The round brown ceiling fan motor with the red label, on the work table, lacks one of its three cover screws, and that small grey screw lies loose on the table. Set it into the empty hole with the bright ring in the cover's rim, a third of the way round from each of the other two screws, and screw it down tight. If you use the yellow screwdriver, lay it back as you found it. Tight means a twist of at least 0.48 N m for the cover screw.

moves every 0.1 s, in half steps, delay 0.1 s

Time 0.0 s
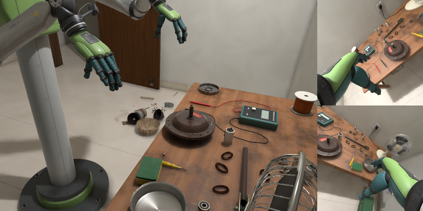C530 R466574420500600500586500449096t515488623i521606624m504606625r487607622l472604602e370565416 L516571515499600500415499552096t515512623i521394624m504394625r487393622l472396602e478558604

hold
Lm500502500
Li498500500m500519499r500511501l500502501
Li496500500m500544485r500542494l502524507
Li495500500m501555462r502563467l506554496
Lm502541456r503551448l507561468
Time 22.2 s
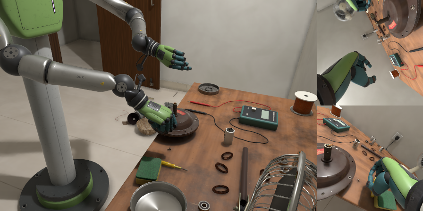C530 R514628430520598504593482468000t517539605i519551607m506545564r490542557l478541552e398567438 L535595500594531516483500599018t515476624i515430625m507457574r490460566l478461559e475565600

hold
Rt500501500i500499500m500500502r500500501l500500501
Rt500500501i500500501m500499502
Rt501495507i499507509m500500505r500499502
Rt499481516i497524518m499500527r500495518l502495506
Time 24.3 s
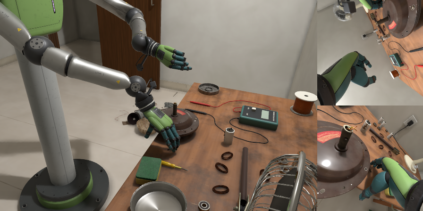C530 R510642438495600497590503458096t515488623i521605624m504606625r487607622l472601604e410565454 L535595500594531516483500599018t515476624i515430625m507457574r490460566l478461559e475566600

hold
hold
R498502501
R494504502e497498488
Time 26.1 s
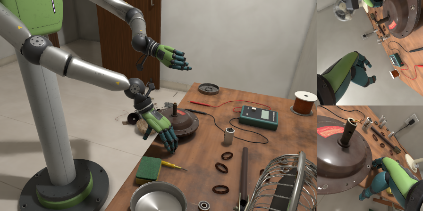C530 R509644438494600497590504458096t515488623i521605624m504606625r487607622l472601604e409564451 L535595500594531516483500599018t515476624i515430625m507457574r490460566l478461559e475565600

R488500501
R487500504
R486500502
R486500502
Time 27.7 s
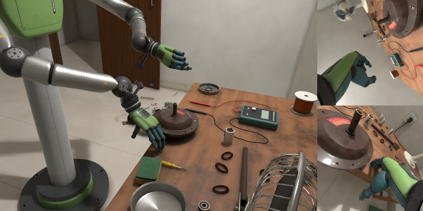C530 R497644440494600497590504458096t515488623i521606624m504606625r487607622l472601604e397569439 L535595500594531516483500599018t515476624i515430625m507457574r490460566l478461559e475565600

R504498501
R510492499
R509474489
R506462479
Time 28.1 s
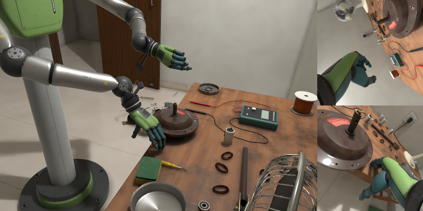C530 R498643440494600497591504458096t515488623i521606624m504606625r487607622l472601604e397569439 L535595500594531516483500599018t515476624i515430625m507457574r490460566l478461559e475565600

R504472484
hold
hold
R499500498
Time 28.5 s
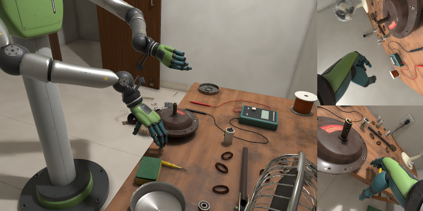C530 R499638437494600497591504458096t515488623i521606624m504606625r487607622l472601604e397567437 L535595500594531516483500599018t515476624i515430625m507457574r490460566l478461559e475565600

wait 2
Ri499500500m500499500
Ri498500500m500483499r500492501l500502499
Ri496500500m500456487r500462496l501482505
Ri495500500m502443463r502437470l505451496
Rm502460455r502447450l507439470
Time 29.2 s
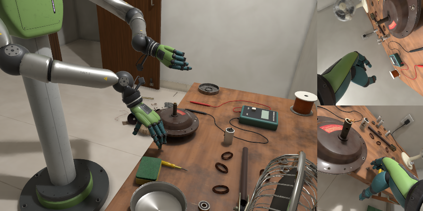C530 R499638437494600497590504458093t515488623i519606624m504585623r487593623l472598606e397567437 L535595500594531516483500599018t515476624i515430625m507457574r490460566l478461559e475565600

Rm502482468r502474455l505460452
Rr501495476l502487464
Rm500498493l500501483
Rl501500497
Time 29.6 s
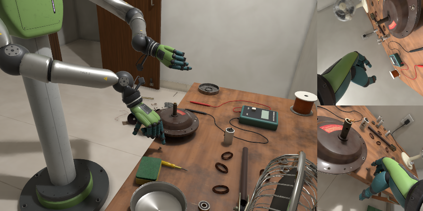C530 R499638437494600497590504458071t515488623i516604624m506544579r490540572l479538565e397567437 L535595500594531516483500599018t515476624i515430625m507457574r490460566l478461559e475565600

R505504496501506496500t500505501i500495501r500501496l500501497
R513512488505516488500t500511501i500489501
R520518484508524485500t500512501i500488500
R524518483508526483500t500511500
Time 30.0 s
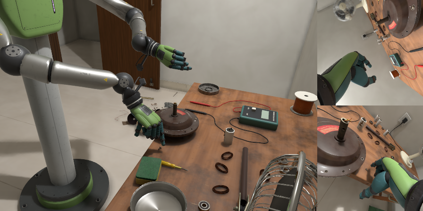C530 R501639436498600498588501453062t515493624i515598626m506543574r490540567l478539560e398568438 L535595500594531516483500599018t515476624i515430625m507457574r490460566l478461559e475565600

R524518483508526483500t500510494i499492490
R524520481508526483500t500512487i500488483
R519522486504518486500t501511483i501489484
R509528495502508493500t501509487i502490491
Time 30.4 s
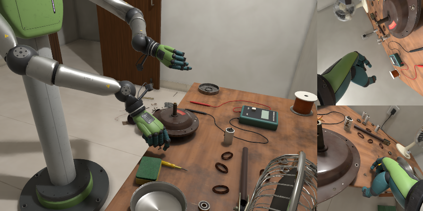C530 R506643432510599504577495436039t515509619i515582616m506543574r490540566l478539560e401569444 L535595500594531516483500599018t515476624i515430625m507457574r490460566l478461559e475566600

R501522498499502498500t501511494i501490498
R499510498t501511498i501489500
Rt501511500i500495500
Ri501495500
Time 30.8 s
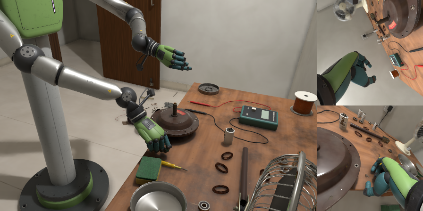C530 R508647431514599504574493433019t517522607i517569608m506543574r490540566l478539560e403570448 L535595500594531516483500599018t515476624i515430625m507457574r490460566l478461559e475566600

Rt500505500i500496500
Rt499498500i500499500
Rt500497499i501496499m500500499r500500498l501500499
Rt500499500i500499500m500501500r501500500l501500500
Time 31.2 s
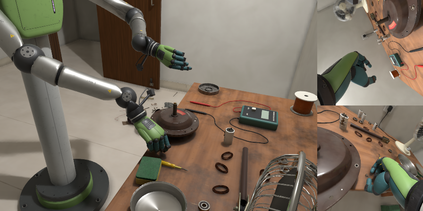C530 R508647431514599504574493433009t517529607i517565608m506543574r490540566l478539560e403570448 L535595500594531516483500599018t515476624i515430625m507457574r490460566l478461559e475566600

Rt500500499i500499500r500500501
Rt500503499i500497499m500500499r500500499l500500499
Rt500502500i500499500m500500501r499500500l500499500
Rt500501500i500498499m500500501
R500502500t501501500i500501500r500500501l500500501
R501506502
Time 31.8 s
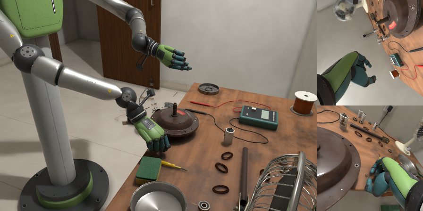C530 R508647431514599504574493433008t517529606i518562607m506543574r490540566l479539559e403570448 L535595500594531516483500599018t515476624i515430625m507457574r490460566l478461559e475565600

R501510502t500501500
R501510502
R500506500
R500504500501500502500
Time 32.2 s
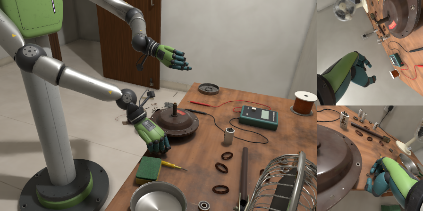C530 R508649431514599504574493433007t517531606i518563608m506543574r490540566l479539560e404570450 L535595500594531516483500599018t515476624i515430625m507457574r490460566l478461559e475565600

R500506500
R500500500500500500500t500500501
hold
hold
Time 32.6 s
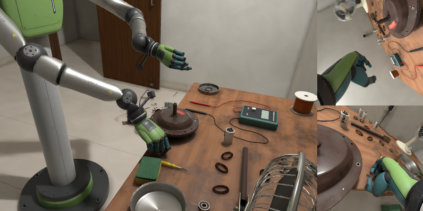C530 R508649431513599504574493433007t517531606i518563608m506543574r490540566l479539560e404570450 L535595500594531516483500599018t515476624i515430625m507457574r490460566l478461559e475565600

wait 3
Rt500503500i500497500
Rt500505500i500495500
hold
Ri501495500
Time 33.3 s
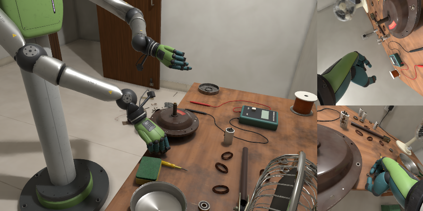C530 R508649431513599505574493433002t517534606i518560608m506543574r490540566l479539560e404570450 L535595500594531516483500599018t515476624i515430625m507457574r490460566l478461559e475566600

Ri501495500
Rt500501500i501495500
Rt500502500i500495500
Rt500503500i500496500
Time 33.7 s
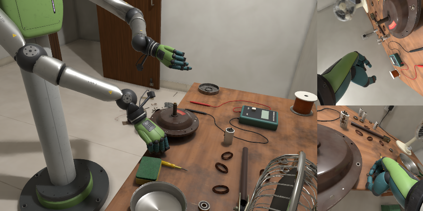C530 R508649431513599504574493433000t517537606i519554608m506543574r490540566l479539560e404570450 L535595500594531516483500599018t515476624i515430625m507457574r490460566l478461559e475566600

Rt500503500
R500502500t500499500i500499499
Rt501502498i501497497m500500498r500500498l500500498
Ri501496497m500500497r500500497l501500497
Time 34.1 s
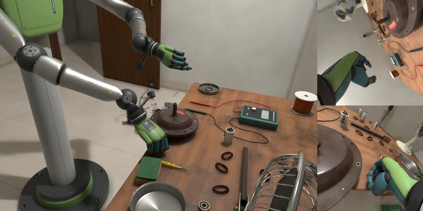C530 R508649431513599504574493433000t517538606i519553608m506543574r490540566l479539560e404570450 L535595500594531516483500599018t515476624i515430625m507457574r490460566l478461559e475566600

R500502500t501503498m500500497
R500502500m500500497r500500497l501501497
Rt500503499m500500497r500500497
R500502500m500500497l500500498
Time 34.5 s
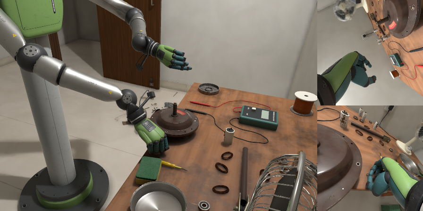C530 R508650431513599504574493433000t518537606i519552607m506544570r490540562l479540556e404570450 L535595500594531516483500599018t515476624i515430625m507457574r490460566l478461559e475565600

Rm500500497r500500497l500500498
R500504500
Rm500500497r500501498l500501498
R500502500
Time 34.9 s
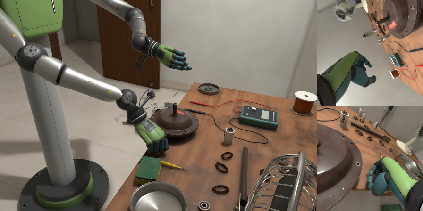C530 R508650431513599505574493433000t517537605i519552607m506544566r490541559l479540553e404570451 L535595500594531516483500599018t515476624i515430625m507457574r490460566l478461559e475565600

hold
Rm500501499r500501499
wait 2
R500496500
R500492500
R500490500
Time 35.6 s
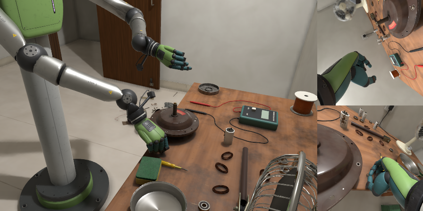C530 R508649431513599505574493433000t517537606i519552608m506545564r490542558l479541553e404570450 L535595500594531516483500599018t515476624i515430625m507457574r490460566l478461559e475565600

R500490500
hold
R499498498
hold
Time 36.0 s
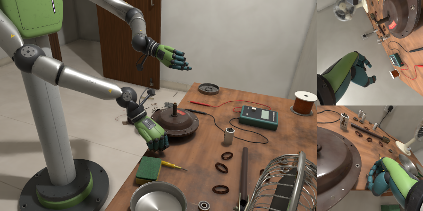C530 R508647432513599505574493433000t517537606i519552608m506545564r490542558l479541553e403570449 L535595500594531516483500599018t515476624i515430625m507457574r490460566l478461559e475565600

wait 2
Lt500501500i500499500
Lt500509502i499490502
Lt500521502i500480502
Lt500529500i500471499
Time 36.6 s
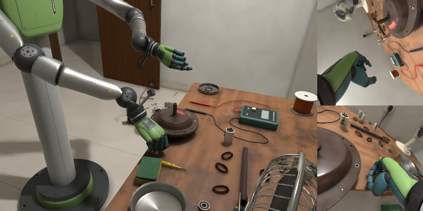C530 R508647431513599504574493433000t517537606i519552608m506545564r490542558l479541553e403570449 L535595500594531516483500599032t514485626i514419627m507457574r490460566l478461559e475566600

Lt501527497i501475497
hold
hold
hold
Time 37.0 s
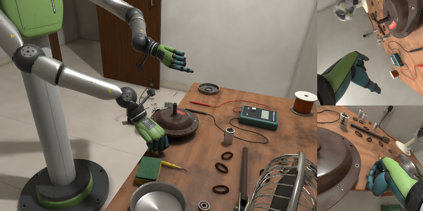C530 R508647431513599504574493433000t517537606i519552608m506545564r490542558l479541553e403570449 L535595500594531516483500599069t515511623i515397625m507457574r490460566l478461559e475566600

hold
L499496488493496510500t500493501i500503501
L497492474483490522500t500487501i500509501
L496490464481488526500t500485500i500512501
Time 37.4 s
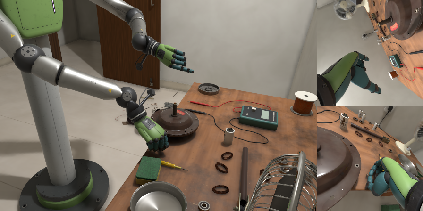C530 R508647431513599504574493433000t517537606i519552608m506545564r490542558l479541553e403570449 L535595498590539517479504598061t516505624i515401626m507457574r490460566l478461559e475566597

L495490462481488526500t500488495i500511497
R500496500 L495490460481490526500t500489489i500510491
R500494500 L495490456481490526500t500489484i500511484
R499492498505500496500 L494488452481488526500t501490487i501510485
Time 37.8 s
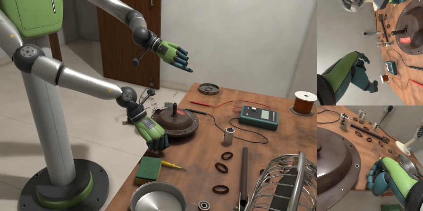C530 R508647431513599504574493433000t517537606i519552608m506545564r490542558l479541553e403570448 L533594490580557517471512595039t516490617i515416620m507457574r490460566l478461559e476567590

R499490498510500493500 L492490450481488526500t501488492i501510491
R498488499516500489500 L493490446480488525500t501490497i501510497
R499486498521500488500 L492492444480488525500t501489499i501510499e501498446
R499484496523500485500 L489494443481490526500t499500499i500501499
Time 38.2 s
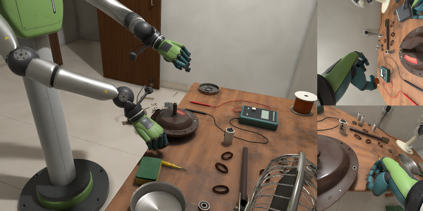C530 R508644431520597516574496432000t517537606i519552608m506545564r490542558l479541553e398571443 L531592477564576514458519589017t517475606i517431608m507457574r490460566l478461559e476568576

R499482496521500486500 L488498443481490526500t500496499i501505498m500500498r500499498l501500498
R496484495521500486500 L486502444480488525500t500503500i501503500m499500500r500499500l501500500
R499484496523500485500 L485506442480488525500t500499501i500504501r500500501
R499484496521500486500 L483510442481490526500t501498501
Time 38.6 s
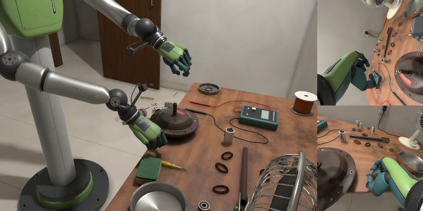C530 R508640431531590531573498432000t517537606i519552608m506545564r490542558l479541553e393573439 L527593464546588507446522581014t517475606i518435607m506457573r490460566l479461559e474569563

R500482494521500486500 L481512443481490526500
R500482494523498487500 L477514444480490525500t501497499i501504499r500500499
R500484492523498487500 L478516446480488525500t501492496i502510496m500500497r500500497l500500497
R502486491521500486500 L479522448481488526500t499499499i500501499m500499501r500500499l500501500
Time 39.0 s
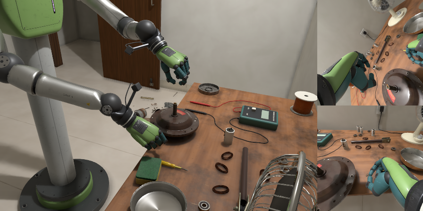C530 R508636430539580545574502432000t517537606i519552608m506545564r490542558l479541553e390573436 L522596451527596496435521573007t518470605i518439606m506457573r490460565l479461559e470570552

R502488493521500486500 L479524450482490524500t499501501i499497501r500500501l500500501
R502488491521500486500 L480526452482490524500
R504488491521500486500 L480526454480488525500
R504490493523500485500 L479530458480488525500
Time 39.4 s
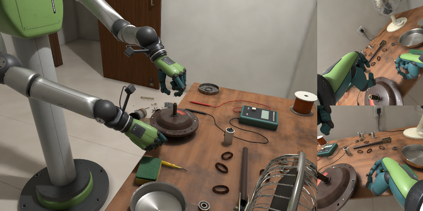C530 R509633429547569555574504433000t517537606i519552608m506545564r490542558l479541553e389574436 L517601441511598486427518566009t517470606i518436607m506456574r490460566l479461560e466570545

R503492495523500485500 L482532461481488526500
R501494496519500488500 L486536467481490526500
R501496496516500489500 L487540470480490525500
R501498498510500493500 L492544481480488525500
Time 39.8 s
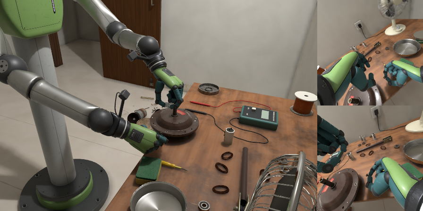C530 R510631428553555565574507433000t517537606i519552608m506545564r490542558l479541553e391576440 L513608432493596472418511557010t517471606i518436607m506456574r490460566l479461560e461571538

Rt501504498i500497499r499501499 L498546492482488524500e491508498
L499544498485492519500e502504506
L500540500489494512500e506500507
L501536502
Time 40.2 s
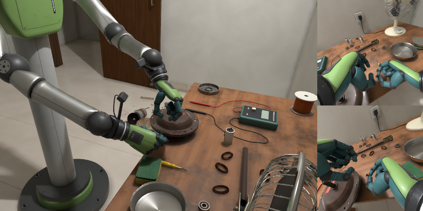C530 R510630428554552566574508434000t518538606i519552608m506545564r490542557l478541553e392576441 L511618430481589459413504550010t517471606i518436607m506456574r490460566l479461560e459572537

L502530501
L500518500
L500504500500500500500
hold
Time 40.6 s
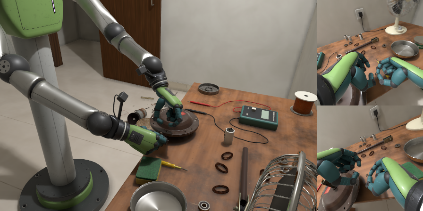C530 R510630428554552566574508434000t518538606i519552608m506545564r490542557l478541553e392576441 L512623430480589458413504548010t517471606i518436607m506456574r490460566l479461560e459572537

hold
L494516495491502513500t500499500i500501500
L489532491485504521500t501496499i501503499m500500498r500500498l500500498e505486490
L489530491489504514500t500499500i500501500m500501500r500500499l500501500e505486490
L494520493495500506500r500500501e501490489
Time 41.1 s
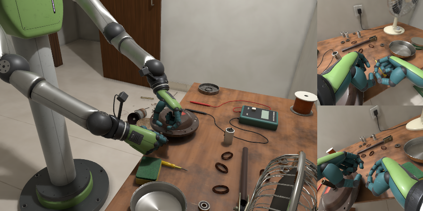C530 R510630428554552566574508434000t518538606i519552608m506545564r490542557l478541553e392576441 L510626429473584454413499550008t517470606i518437607m506456574r490460566l479461559e459571536

L494510495m500500501r500500501l500500501
hold
hold
L500504500
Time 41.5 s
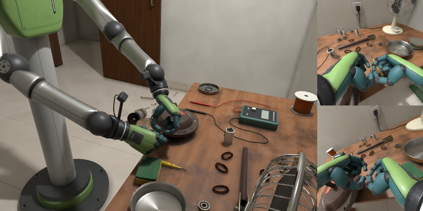C530 R510630428554552566574508434000t518538606i519552608m506545564r490542557l478541553e392576441 L509629428470583452413498550008t517470606i518437607m506456574r490460566l478461560e459570534

L499506498
L499506496e505492496
L497506497
L500504500
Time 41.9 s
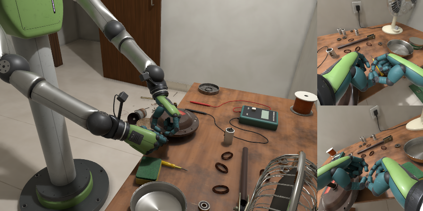C530 R510630428554552566574508434000t518538606i519552608m506545564r490542557l478541553e392576441 L509630427471583452413498550008t517470606i518437607m506456574r490460566l478461560e459569534

hold
Lt501500500
Lt500498500i500502500
hold
Lt501493497i501507497m500500498r500500498l501500498
